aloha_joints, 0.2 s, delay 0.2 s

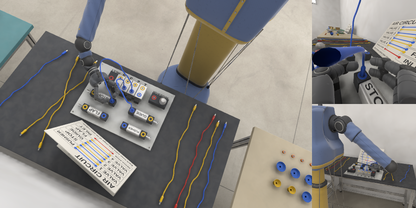R joints 12 53 -38 88 -32 38 114, 687 -267 85, 34 92 -18, 94 -33 6, 25, tips 0 -25 159, 15 23 159, -15 23 160. Torso joints 922. Base. Camera 959 81 1251, -32 -10 -94, -56 82 10
[0.204, 0.927, -0.656, 1.537, -0.551, 0.662, 1.991, 0.17, 0.000, -0.025, 0.159, 0.015, 0.023, 0.159, -0.015, 0.023, 0.160, 0.922, 0.000, 0.000, 0.000]

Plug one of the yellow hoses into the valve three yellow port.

[0.207, 0.986, -0.626, 1.506, -0.582, 0.742, 1.997, 0.17, 0.000, -0.025, 0.159, 0.015, 0.023, 0.161, -0.015, 0.024, 0.160, 0.922, 0.000, 0.000, 0.000]
